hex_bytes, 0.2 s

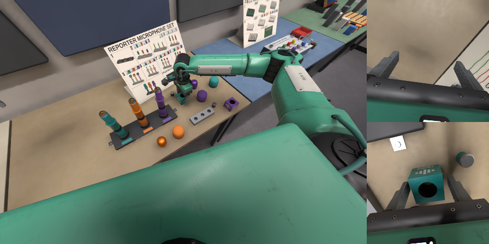R -3 539 479, 0 100 0, -53 0 85, 73. L -555 270 171, 0 100 -1, -58 -1 -82, 110. Base. Camera 567, 0 86 50, 100 0 0

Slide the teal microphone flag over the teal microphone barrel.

800800800800800800913800800800800800800000800800800
